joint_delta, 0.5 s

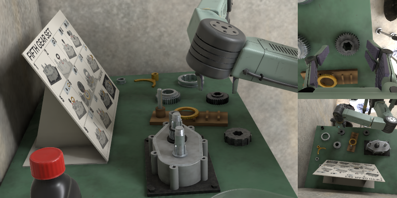R joints -42 108 78 117 69 92 -1, 612 -139 46, 0 0 -100, -97 -24 0, 84. Torso joints 568. Base. Camera 218 1015 527, 43 -81 -39, -89 -45 -5

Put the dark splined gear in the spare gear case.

R501485527515526480494471 B500500500
